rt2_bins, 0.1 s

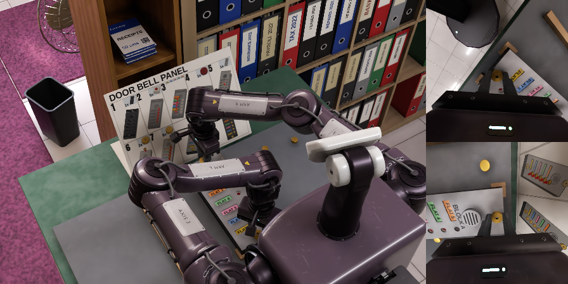R 623 -53 65, 0 0 -100, 100 -4 0, 24. L 326 -42 63, 0 0 -100, 84 53 0, 25. Base. Camera -306 503 1441, 54 -34 -77, -54 -84 0

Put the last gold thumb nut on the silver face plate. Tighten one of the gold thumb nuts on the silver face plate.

0 128 128 128 129 127 83 255 128 128 128 128 128 84 255 128 128 128
